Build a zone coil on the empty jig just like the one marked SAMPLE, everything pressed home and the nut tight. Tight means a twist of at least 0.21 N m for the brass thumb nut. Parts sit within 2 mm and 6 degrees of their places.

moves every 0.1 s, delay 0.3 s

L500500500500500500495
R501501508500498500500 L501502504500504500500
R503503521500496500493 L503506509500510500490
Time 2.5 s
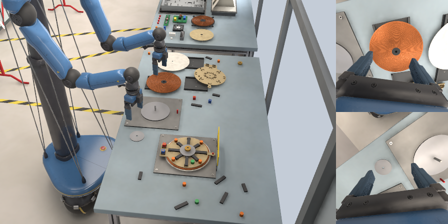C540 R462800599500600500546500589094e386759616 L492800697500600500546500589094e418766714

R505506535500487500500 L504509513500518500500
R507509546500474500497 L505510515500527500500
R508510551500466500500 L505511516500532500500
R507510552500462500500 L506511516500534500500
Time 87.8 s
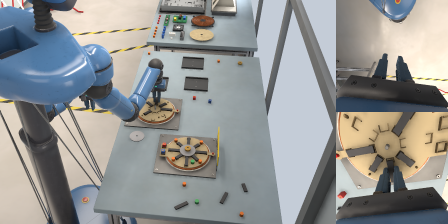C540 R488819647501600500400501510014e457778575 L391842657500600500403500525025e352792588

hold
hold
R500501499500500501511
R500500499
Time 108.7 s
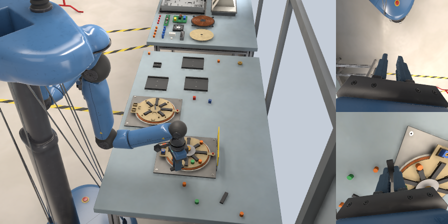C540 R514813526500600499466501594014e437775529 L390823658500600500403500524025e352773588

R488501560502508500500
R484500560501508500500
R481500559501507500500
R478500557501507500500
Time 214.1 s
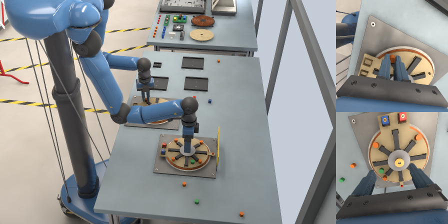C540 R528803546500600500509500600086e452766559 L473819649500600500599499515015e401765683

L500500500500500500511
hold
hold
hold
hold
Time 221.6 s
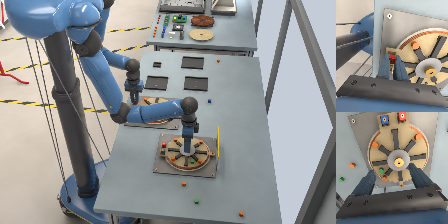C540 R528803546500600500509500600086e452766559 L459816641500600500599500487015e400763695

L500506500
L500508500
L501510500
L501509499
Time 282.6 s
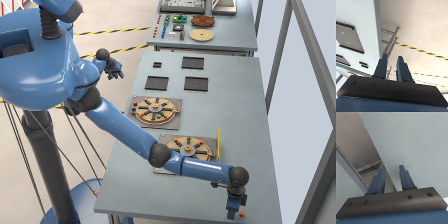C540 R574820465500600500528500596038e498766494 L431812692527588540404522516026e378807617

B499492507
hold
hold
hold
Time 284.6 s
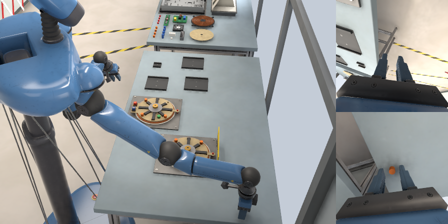C540 R581825468500600500522500597038e506761493 L429812689526588540403522513026e379807611

hold
hold
hold
hold
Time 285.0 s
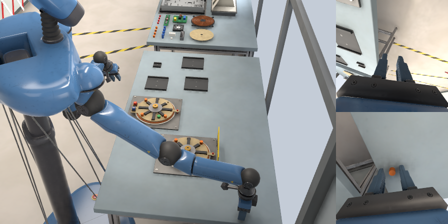C540 R581825468500600500522500597036e506760493 L429812689526588540403522513026e379807611

hold
hold
hold
R498488503499500497500
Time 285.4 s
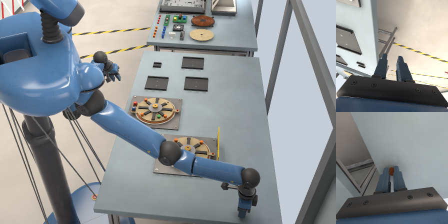C540 R581825468500600500522500597013e506760493 L429812689526588540403522513026e379807611

R496477506498500494500
R492481511497500491500
R490488514496499488500
R490492516496499486500
R490492516496500485500
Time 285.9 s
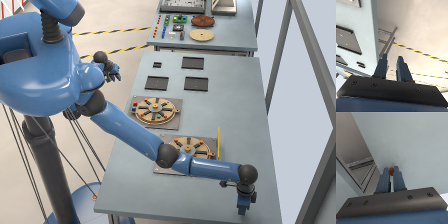C540 R580819470509600497523501597013e499771496 L429812689526588540403522513026e379807611

R486492520497500486500
R475494531499500491500
R466496543501499496500
R462498547502498499500
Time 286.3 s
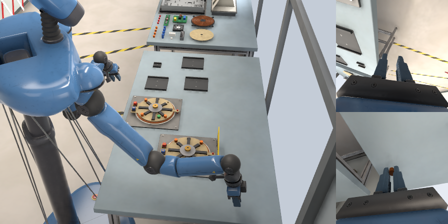C540 R575816476528596492522502597013e485787503 L429812689526588540403522513026e379807611

R461499548502498500500
R461500548503499500500
R461500547504499500500
R462500547504498500500
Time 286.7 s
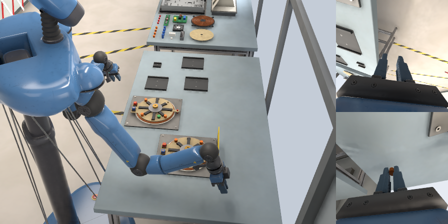C540 R559814497534594494520499598013e470798512 L429812689526588540403522513026e379807611

R462500548504498501500
R461500548504498501500
R461500548505498501500
R463500550505497501500
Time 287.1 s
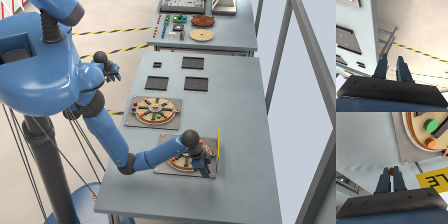C540 R544814515535594499519494598013e455804518 L429812689526588540403522513026e379807611

R466499551505497501500
R470500554506498502500
R475500557507498503500
R480499559506497503500
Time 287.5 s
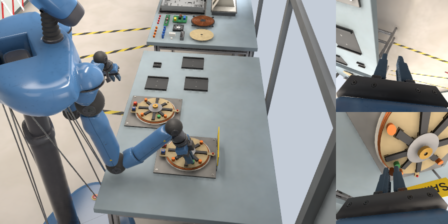C540 R525813539534594507515488598013e443806521 L429812689526588540403522513026e379807611

R485499560506497503500
R489500561506498503500
R492499562505498503500
R493499562505498503500
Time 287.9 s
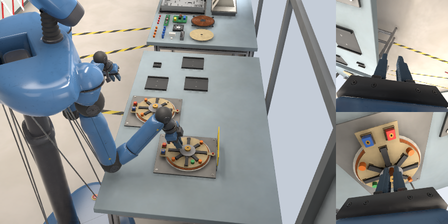C540 R517813561531594514513481597013e442806525 L429812689526588540403522513026e379807611

R494499562504498503500
R494499562504498503500
R493499562504498502500
R493499562503498502500
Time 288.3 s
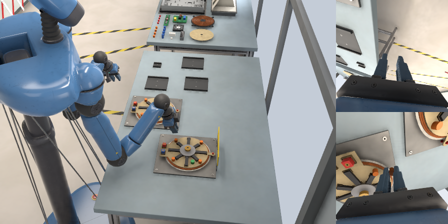C540 R513813587526594521511475596013e449804535 L429812689526588540403522513026e379807611

R493499562502498503500
R493499561500498504500
R493500557497498506500
R493501545490499510500
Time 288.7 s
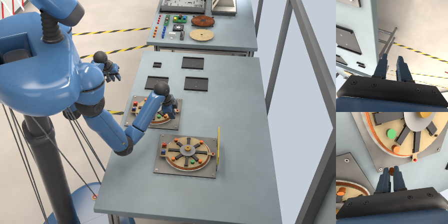C540 R510812617521594526510472595013e454799549 L429812689526588540403522513026e379807611

R493501534484500512500
R493501529483500512500
R494504525488500508500
R496506520495500504500
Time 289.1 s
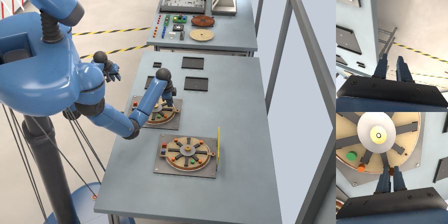C540 R507813636510598515511484598013e462785568 L429812689526588540403522513026e379807611

R498504511
hold
hold
R500500500
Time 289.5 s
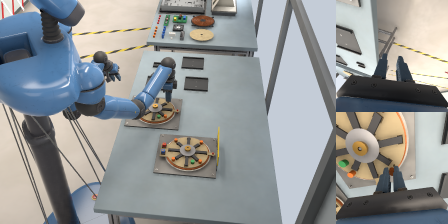C540 R505815646500600500512500599014e465774579 L429812690526588540403522513026e379807611

hold
R499502501
R499504501
R499505500
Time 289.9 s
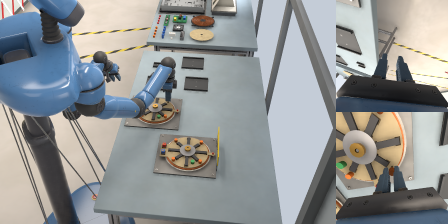C540 R505815646500600500512500599014e465775578 L429812689526588540403522513026e379807611

R500505500
R500507500
R500508500
R500511500
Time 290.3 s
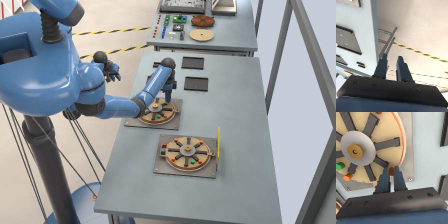C540 R504817646500600500512500599015e465775578 L429812689526588540403522513026e379807611

R501509500
R501509500
hold
hold
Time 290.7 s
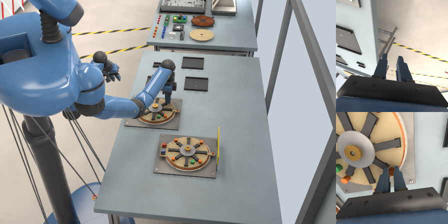C540 R504819646500600500512500599015e465775578 L428812689526588540403522513026e379807611

R501503500
R501499500
R501498500
hold
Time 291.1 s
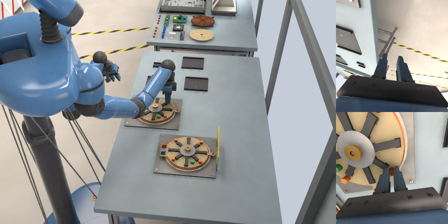C540 R504819646500600500512499599015e465775578 L428812689526588540403522513026e379807611

hold
R500499500
hold
hold
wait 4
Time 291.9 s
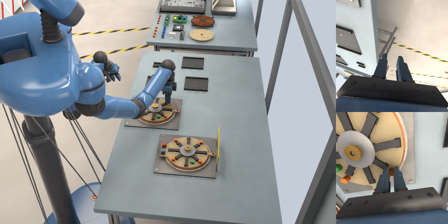C540 R504819646500600500512500599015e465776578 L429812689526588540403522513026e379807611

hold
R500500500500500500511
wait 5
R500486498501500499503
R501474495503500498518
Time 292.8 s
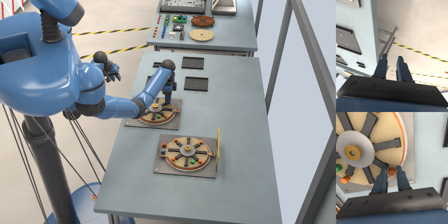C540 R504819646500600500512500599026e465775578 L429812689526588540403522513026e379807611

R502478486508500494500
R502488476512500490500
R502491470514501488516
R503491461513501488500
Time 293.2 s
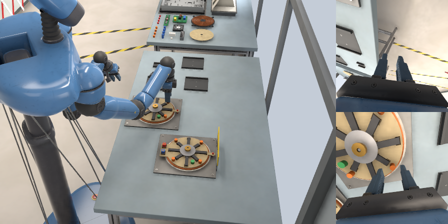C540 R505811642507599509511490599044e464779574 L429812690526588540403522513026e379807611

R503492450510501488500
R502492444509502488500
R502492443508502487500
R503492442508502487500
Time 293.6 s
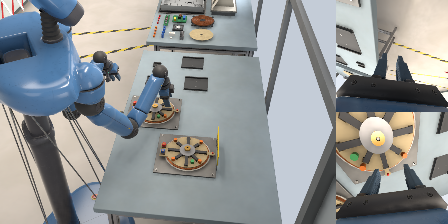C540 R506808627522594526509472596060e455795556 L429812689526588540403522513026e379807611

R503492442508502488500
R501492441502502494500
R499494441495502502500
R499501454493501505500
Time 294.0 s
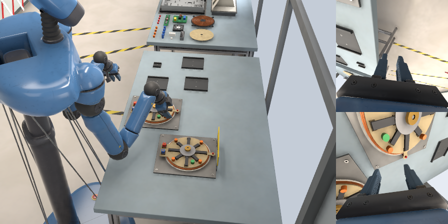C540 R507804602540584537505458591060e443805533 L429812689526588540403522513026e379807611

R499508470
R500508484498501502500
hold
R500500499499500500500
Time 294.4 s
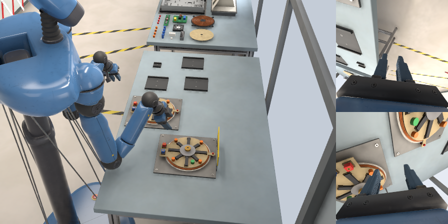C540 R507804582538587531507463593060e439807526 L429812689526588540403522513026e379807611

hold
hold
hold
hold
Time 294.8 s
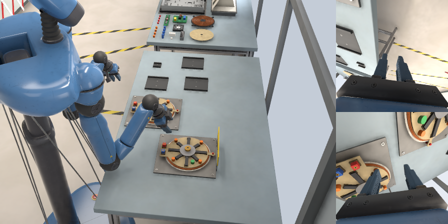C540 R507805580537588530508465593060e439807525 L429812689526588540403522513026e379807611

hold
hold
hold
hold
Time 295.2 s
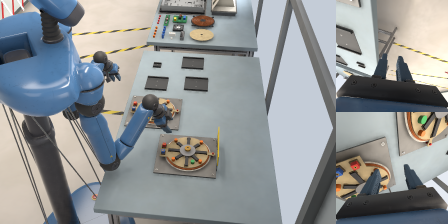C540 R507805580537588530508465593060e439807525 L429812689526588540403522513026e379807611

hold
hold
hold
hold
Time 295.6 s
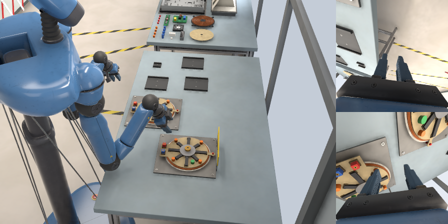C540 R507805580537588530508465593060e439807525 L429812689526588540403522513026e379807611

done
